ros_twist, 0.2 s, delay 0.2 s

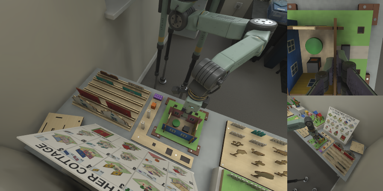R 688 191 74, 1 -1 -100, -100 1 -1, 3. Base. Camera 1011 145 621, -50 -24 -83, -43 90 -1

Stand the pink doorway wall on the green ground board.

twist: {linear: {x: 0.000, y: -0.001, z: -0.002}, angular: {x: 0.00, y: 0.00, z: 0.00}}
gripper: {position: 0.025}
cmd_vel: {linear: {x: 0.000, y: 0.000}, angular: {z: 0.00}}
